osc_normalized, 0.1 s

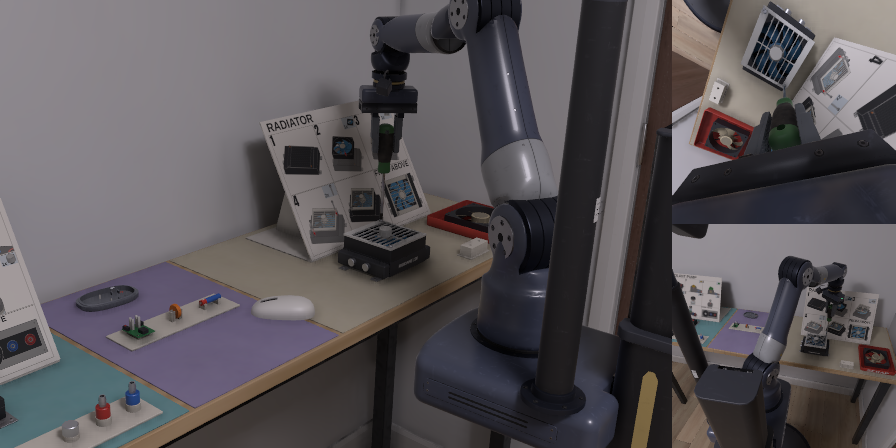R 509 -260 227, 0 1 -100, 72 69 0, 32. Base. Camera -452 1210 692, 56 -76 -34, -80 -60 3

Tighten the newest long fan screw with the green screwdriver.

[0.007, 0.000, -0.005, -0.011, 0.003, -0.097, 0.60, 0.000, 0.000, 0.000]
